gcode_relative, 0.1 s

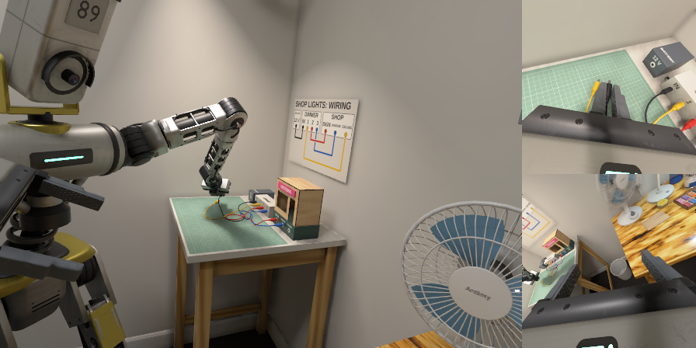R 370 -135 1090, 55 72 -43, 65 -69 -32, 110. L 22 716 878, -21 77 -60, 97 26 0, 11. Base. Camera 704 -347 1256, -41 88 -21, 89 44 9

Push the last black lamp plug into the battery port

T2 G91 G1 X1.8 Y7.4 Z-0.3 A-0.2 B0.1 C-4.1 S0.0
